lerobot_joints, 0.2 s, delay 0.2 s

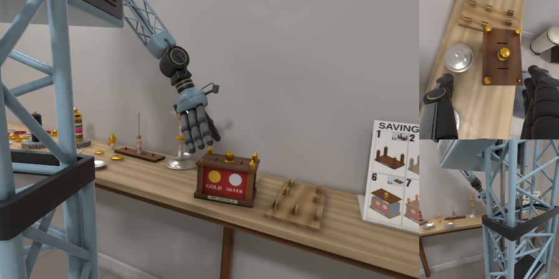R joints -23 71 -42 120 53 14 140, 504 -263 166, -18 -48 -86, -97 22 8, 152, tips 0 -91 177, 30 91 178, 0 90 179, -30 92 178. Torso joints 788. Base. Camera -333 -328 363, 97 7 -23, 9 -99 6
{"j1.pos": -23.1, "j2.pos": 70.9, "j3.pos": -42.4, "j4.pos": 120.0, "j5.pos": 53.1, "j6.pos": 14.2, "j7.pos": 139.6, "grip.pos": 100, "thumb_x.pos": 0.0, "thumb_y.pos": -90.5, "thumb_z.pos": 177.0, "index_x.pos": 30.3, "index_y.pos": 91.1, "index_z.pos": 178.1, "middle_x.pos": 0.0, "middle_y.pos": 89.6, "middle_z.pos": 178.7, "ring_x.pos": -30.3, "ring_y.pos": 91.6, "ring_z.pos": 178.0, "t1.pos": 787.5, "forward.pos": 0.0, "left.pos": 0.0, "turn_left.pos": 0.0}

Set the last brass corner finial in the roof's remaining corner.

{"j1.pos": -23.5, "j2.pos": 68.8, "j3.pos": -43.2, "j4.pos": 121.3, "j5.pos": 53.1, "j6.pos": 15.0, "j7.pos": 139.5, "grip.pos": 96, "thumb_x.pos": 0.0, "thumb_y.pos": -84.0, "thumb_z.pos": 176.0, "index_x.pos": 30.3, "index_y.pos": 82.3, "index_z.pos": 178.4, "middle_x.pos": 0.0, "middle_y.pos": 81.6, "middle_z.pos": 178.5, "ring_x.pos": -30.3, "ring_y.pos": 81.9, "ring_z.pos": 178.3, "t1.pos": 787.6, "forward.pos": 0.1, "left.pos": 0.0, "turn_left.pos": 0.0}
